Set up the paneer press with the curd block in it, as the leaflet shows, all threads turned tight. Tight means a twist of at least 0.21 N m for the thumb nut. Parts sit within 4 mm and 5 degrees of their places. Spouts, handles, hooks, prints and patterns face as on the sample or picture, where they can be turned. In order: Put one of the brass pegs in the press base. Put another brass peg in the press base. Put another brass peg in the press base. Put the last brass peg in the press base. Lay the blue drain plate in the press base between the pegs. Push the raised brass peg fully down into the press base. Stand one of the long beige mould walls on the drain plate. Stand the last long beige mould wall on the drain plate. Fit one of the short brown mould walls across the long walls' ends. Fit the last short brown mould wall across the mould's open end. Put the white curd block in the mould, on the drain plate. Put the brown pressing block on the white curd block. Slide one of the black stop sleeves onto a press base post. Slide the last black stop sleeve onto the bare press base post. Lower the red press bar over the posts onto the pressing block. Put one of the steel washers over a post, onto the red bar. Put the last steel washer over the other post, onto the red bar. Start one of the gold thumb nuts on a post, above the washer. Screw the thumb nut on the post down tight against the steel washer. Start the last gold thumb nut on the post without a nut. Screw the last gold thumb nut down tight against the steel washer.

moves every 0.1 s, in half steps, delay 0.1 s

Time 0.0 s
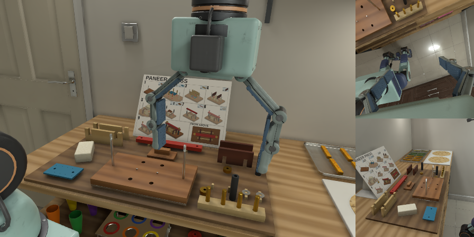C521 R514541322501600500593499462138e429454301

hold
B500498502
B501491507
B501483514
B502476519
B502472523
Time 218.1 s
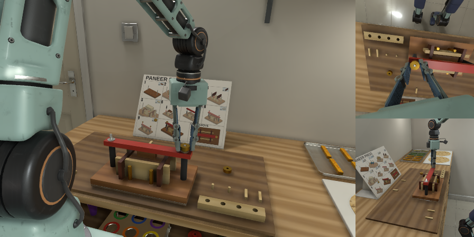C521 R510575401500600501400501498029e459459345

R500500500500564500510
hold
R500500500500496500500
R500500500498468499500
R500500500498446499500
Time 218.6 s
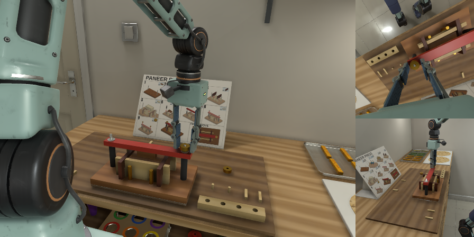C521 R510575401501600501409500542039e456460347

R500500500500420500500
R500500500500400500500
R500500500500394500500
R500500500500392500500
R501500498500392500500
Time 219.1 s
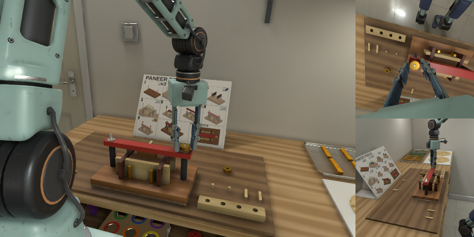C521 R510575401501600500406501466039e459459345

R500500500500392500500
R500500500500392500500
R500500500500392500500
R500500500500392500500
R500500500500390500500
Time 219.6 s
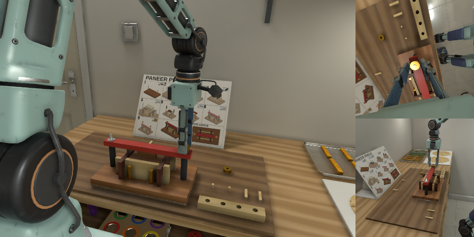C521 R510575401501600501479501402039e462458342

R500500500500392500500
R500500500500392500500
R500500500500394500500
R500500500498392499500
R500500500498390499500
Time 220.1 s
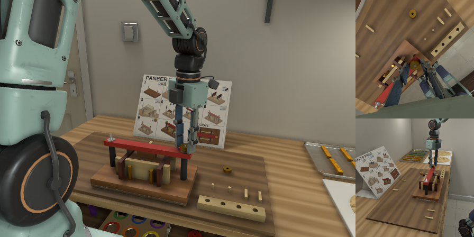C521 R510575401501600501573500431039e465458340

R500500500500392500500
R500500500500392500500
R500500500500394500500
R500500500500392500500
R500500500500392500500
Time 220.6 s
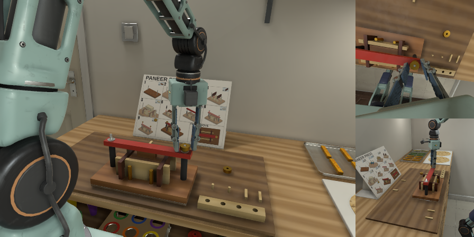C521 R510575401501600501596499527039e468458339

R500500500500392500500
R500500500500392500500
R500500500500394500500
R500500500498392499500
R500500500500392500500
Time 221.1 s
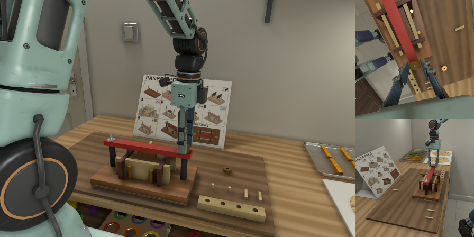C521 R510575401501600501527499596039e470458337

R500500500500396500500
R501500498500414500500
R498500499500436500500
R500500500500464500500
hold
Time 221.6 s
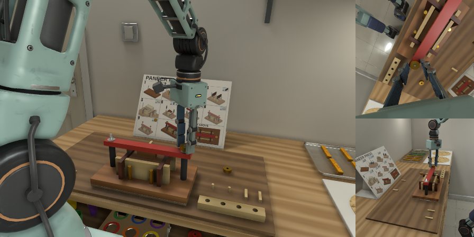C521 R510575401501600500444500583039e472458336

hold
hold
R500502500500508500487
R500502500500516500500
R500500500500534500500
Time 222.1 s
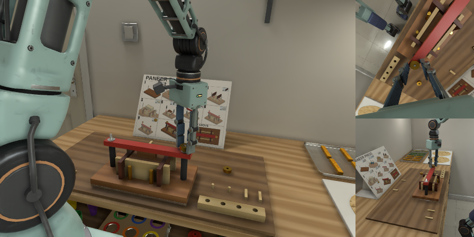C521 R510575401501600500443500582035e472458336

R500500500500554500500
R500500500500578500500
R500500500500598500500
R500500500500606500500
R500500500500606500500
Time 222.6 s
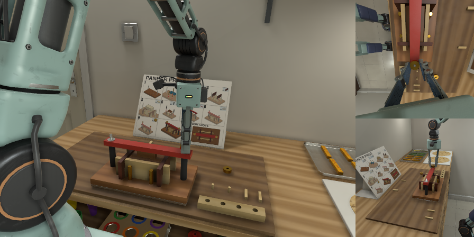C521 R510575401501600501508499600029e471458337

R500500500500608500500
R500500500500608500500
R500500500500608500500
R500498500500608500500
R500498500500608500500
